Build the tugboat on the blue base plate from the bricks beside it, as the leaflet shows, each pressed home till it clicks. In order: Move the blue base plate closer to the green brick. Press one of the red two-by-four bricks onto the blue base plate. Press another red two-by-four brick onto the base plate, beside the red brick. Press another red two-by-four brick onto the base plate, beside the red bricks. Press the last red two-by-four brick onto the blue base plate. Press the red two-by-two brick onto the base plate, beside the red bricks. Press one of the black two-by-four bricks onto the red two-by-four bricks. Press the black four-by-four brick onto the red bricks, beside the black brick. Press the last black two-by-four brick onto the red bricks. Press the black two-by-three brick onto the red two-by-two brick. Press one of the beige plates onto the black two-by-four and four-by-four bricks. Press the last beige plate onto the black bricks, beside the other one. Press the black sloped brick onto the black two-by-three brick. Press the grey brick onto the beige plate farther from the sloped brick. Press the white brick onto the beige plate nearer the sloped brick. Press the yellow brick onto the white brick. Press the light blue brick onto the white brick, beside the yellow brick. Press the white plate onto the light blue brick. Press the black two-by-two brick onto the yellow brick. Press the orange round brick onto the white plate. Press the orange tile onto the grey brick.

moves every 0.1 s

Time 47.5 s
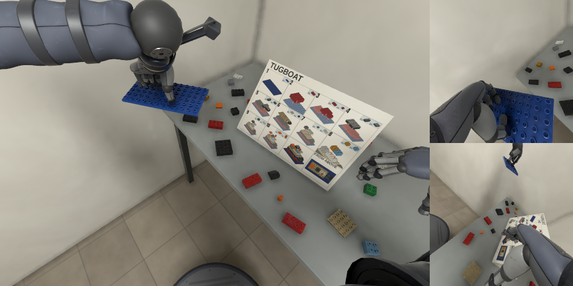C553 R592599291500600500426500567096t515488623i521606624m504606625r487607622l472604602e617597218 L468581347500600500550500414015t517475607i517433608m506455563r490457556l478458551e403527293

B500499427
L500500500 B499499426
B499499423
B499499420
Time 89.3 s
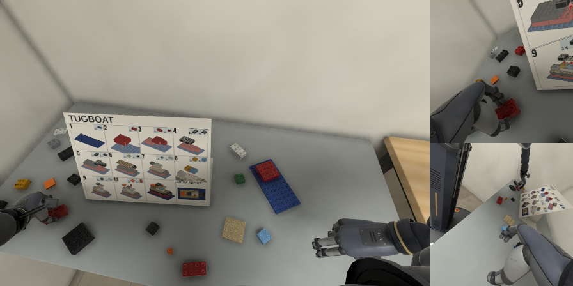C553 R574638269500600500401500514075t515501624i524592625m506591625r490540566l479539559e633528233 L370660301499600503553503415029t515477625i524433626m507433626r490460566l479461559e360556227

Lt501490498i500504499m500505498r500500499l500500499
Lt502478494i499508497m499509496r500500497l500500497
Lt503468490i498512496m499514495
Lt503470490i498513496r500500497
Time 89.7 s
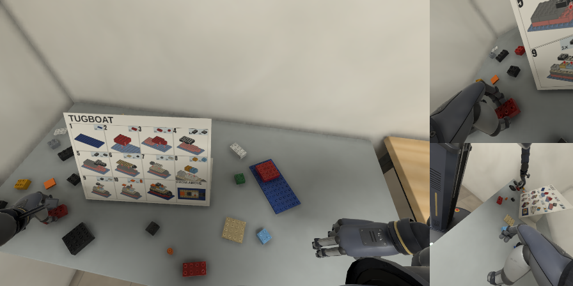C553 R574638269500600500401500514075t515501624i524592625m506591625r490540566l479539559e633528233 L370660301499600503553503415026t515475624i523434625m506434625r490460563l479461557e360556227

Li498514496m499515495r500500497l501499498
Li498515495l501499498
L500499500r500500497l501499498
L500493500r500500497l500500498
